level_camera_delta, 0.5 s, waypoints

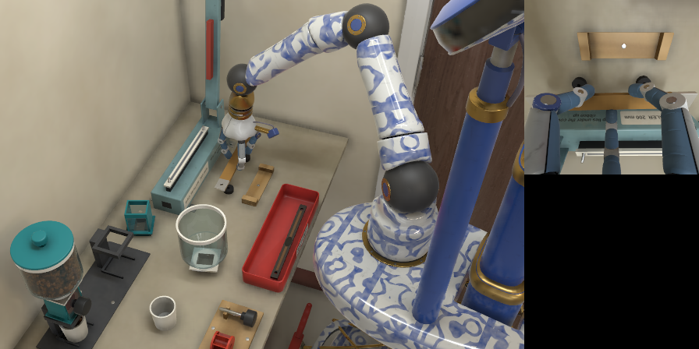R -75 1167 1237, -8 100 2, -77 -5 -64, 46, tips 0 -35 147, 31 17 147, -20 11 152. Base. Camera 2022, -1 71 71, 100 1 0

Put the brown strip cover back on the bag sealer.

R437437487500500500485t500501500i498501500m505497498 B500500500
